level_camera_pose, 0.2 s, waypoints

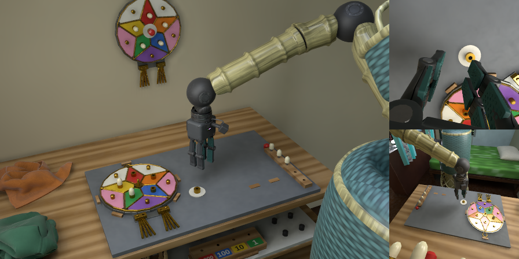R 3 723 1095, -1 100 -1, -62 -1 -79, 38. Camera 1626, -1 49 87, 100 3 0
R501681524499600499438499421038

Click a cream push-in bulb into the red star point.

R514681528500600499438499421038
